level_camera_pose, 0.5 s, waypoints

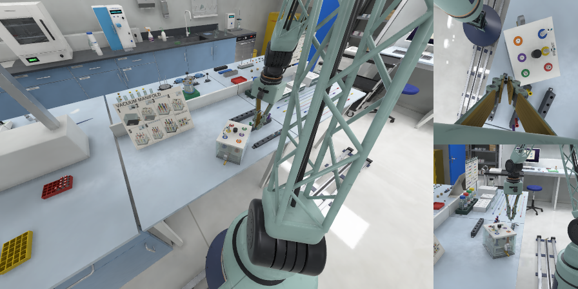R 228 514 614, -1 100 -1, -69 1 73, 11. Base. Head -33 48. Camera 727, 0 74 67, 100 0 0
R557628403499600499431501573011 B500500500 E500500

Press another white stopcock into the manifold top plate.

R540623392495600500497500600000
